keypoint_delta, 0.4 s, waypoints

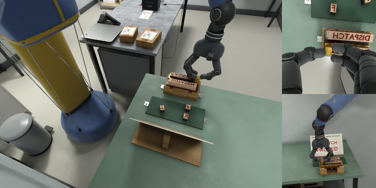R 232 492 502, -10 99 -12, -94 -6 33, 11, tips 0 -19 159, 15 15 160, -15 15 160. Base. Camera 589, -4 76 64, 100 5 0

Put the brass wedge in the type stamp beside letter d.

R500505509485497491506498483t500507496i500494497m500495497 B500500500
